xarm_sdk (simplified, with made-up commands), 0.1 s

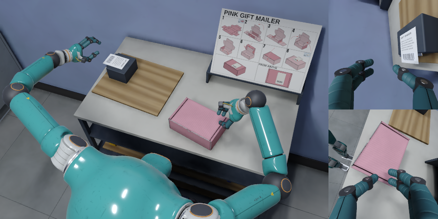R 515 -79 989, 4 52 -85, 88 39 27, 21, tips 0 -20 145, 12 19 146, -12 18 147. L 562 609 1050, 91 -25 -33, -33 7 -94, 42, tips 0 30 146, 12 -29 147, -12 -29 146. Base. Camera -239 -370 2129, 47 37 -80, 52 -85 -8
right.set_servo_cartesian([514.7, -79.0, 989.4, 162.2, -26.2, 121.8])
right.set_gripper_position(140)
right.move_thumb(0.0, -19.5, 145.3)
right.move_index(11.5, 18.6, 146.5)
right.move_middle(-11.5, 18.0, 146.6)
left.set_servo_cartesian([561.7, 608.7, 1050.4, -109.5, -1.1, -104.9])
left.set_gripper_position(281)
left.move_thumb(0.0, 29.7, 145.5)
left.move_index(11.5, -29.2, 146.7)
left.move_middle(-11.5, -28.9, 146.5)
base.move(0.0, 0.0, 0.0)

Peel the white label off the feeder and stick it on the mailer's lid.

right.set_servo_cartesian([514.9, -79.2, 989.7, 162.2, -26.2, 121.8])
right.move_thumb(0.0, -19.2, 145.8)
right.move_index(11.5, 19.0, 146.8)
right.move_middle(-11.5, 18.4, 146.9)
left.set_servo_cartesian([547.6, 617.2, 1045.0, -111.9, -0.4, -106.3])
left.set_gripper_position(282)
left.move_thumb(0.0, 29.5, 145.6)
left.move_index(11.5, -29.4, 146.8)
left.move_middle(-11.5, -29.1, 146.5)
base.move(0.0, 0.1, 0.0)
